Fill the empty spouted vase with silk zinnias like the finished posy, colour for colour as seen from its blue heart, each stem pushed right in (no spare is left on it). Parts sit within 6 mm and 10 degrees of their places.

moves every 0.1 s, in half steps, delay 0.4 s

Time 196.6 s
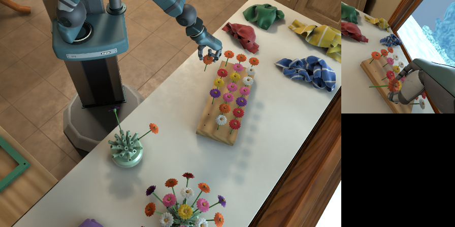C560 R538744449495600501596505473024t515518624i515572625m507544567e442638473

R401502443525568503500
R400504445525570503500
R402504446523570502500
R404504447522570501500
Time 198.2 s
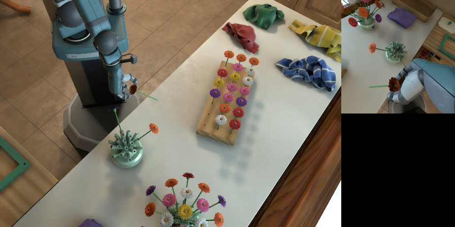C560 R463745412555580524445557438024t515519624i515571625m507544567e411630477

R417504464512566499500
R432502471509554500500
R451500477506538501500
R475500488504520500500
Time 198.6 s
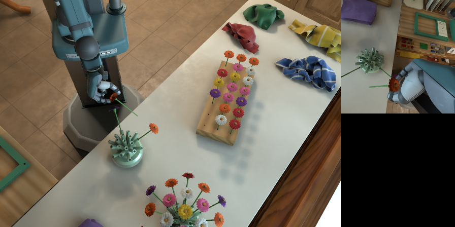C560 R445745403563578500424562480024t515519624i515571625m507544567e410630476

R491502496
hold
hold
R503508495498500499500
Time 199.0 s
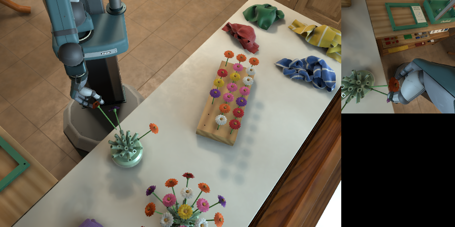C560 R433745398560578484422562511024t515519624i515571625m507544567e410630474

R504516491
R508518488
R511518485498498499500
R515524483498496499500
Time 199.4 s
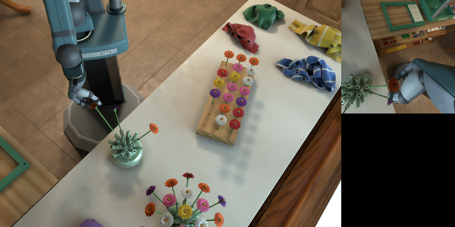C560 R433746397560578483423562511024t515519624i515571625m507544567e410630473

R517528482500496500500
R518528480500496500500
R515522483
R509512491
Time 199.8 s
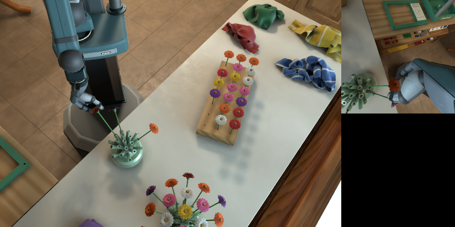C560 R435750394561578483423563510024t515519624i515571625m507544567e411631467

hold
R500500500
hold
Rt501503500i501496500
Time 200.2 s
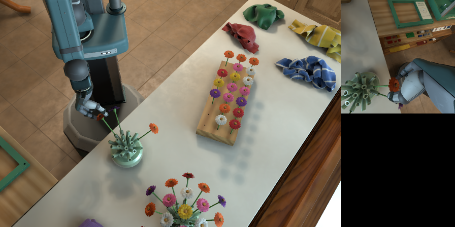C560 R438755391561578484422562509024t515519624i515571625m507544567e413633460

R500500500500498500500t500501500i500499500
R500502500t500499500i500501500
R500500500500500500500t500497500i500503500
Rt500495500i500505500
R497496501t500490500i500512500m500500503
R496494505t500493500i500510500m500500505
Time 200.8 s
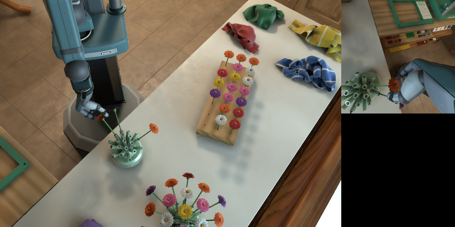C560 R438755391561578485422562508025t515518624i515572626m507544567e413633460

R487482514500504500500m500500506
R483472523
R500466533494492499500m500500503
R530466540490478498500
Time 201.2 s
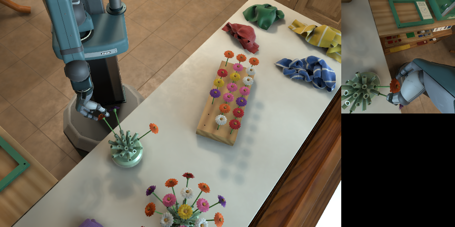C560 R438754391561578484422563508036t515511624i515581626m507544568e413633461

R569472545482460496500
R600482546476446495500
R619490542472440494500
R629496535471440491500
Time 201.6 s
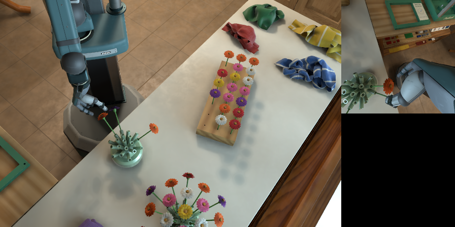C560 R437749396562577484423563504040t515509624i515584626m507544574e411631472

R633500531469442490500
R634502529468444488500
R637504528469446486500
R637506528467450485500
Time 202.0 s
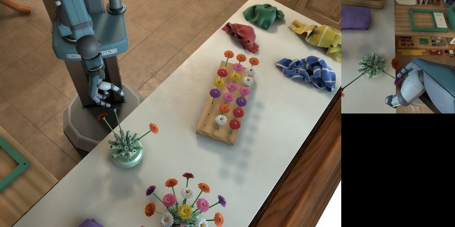C560 R457745405569573496431563464040t515509624i515584626m507544574e411630478

R635508527466452482500
R635508527465454481500
R633510526464458479500
R633512526464462479500
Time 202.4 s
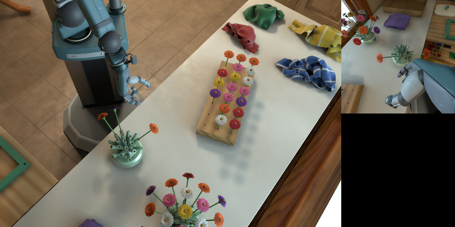C560 R485745411573568509458555428040t515509624i515584626m507544574e418631473

R633514526464464477500
R631516526464466477500
R628520524464470477500
R620524522466474478500
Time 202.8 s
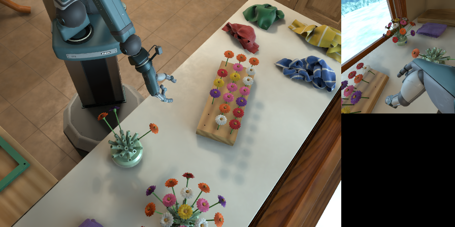C560 R512747416577561516491537407040t515509624i515584626m507544574e433636465

R591530518475482482500
R556534513484490488500
R523522506493496492500
R508508502
